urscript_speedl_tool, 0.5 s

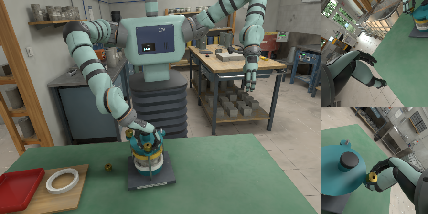R -70 399 552, -1 100 0, 100 1 -7, 28, tips 12 19 104, 20 59 105, 5 60 105. L 326 271 736, 0 100 0, 18 0 98, 55, tips 13 -5 105, 20 -73 106, 5 -73 105. Base. Camera 574, -3 42 91, 100 7 0

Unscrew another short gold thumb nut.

speedl(in_tool([-0.001, 0.002, -0.003, -0.02, 0.02, 2.18]), a=5) # right
rq_move(162) # right
set_thumb([-0.001, -0.004, 0.000]) # right
set_index([-0.002, -0.001, 0.000]) # right
set_middle([0.000, -0.002, 0.000]) # right
speedl(in_tool([-0.001, 0.000, 0.000, 0.00, 0.00, 0.00]), a=5) # left
rq_move(78) # left
set_thumb([0.000, 0.000, 0.000]) # left
set_index([0.000, 0.000, 0.000]) # left
set_middle([0.000, 0.000, 0.000]) # left
set_base([0.000, 0.000, 0.000])
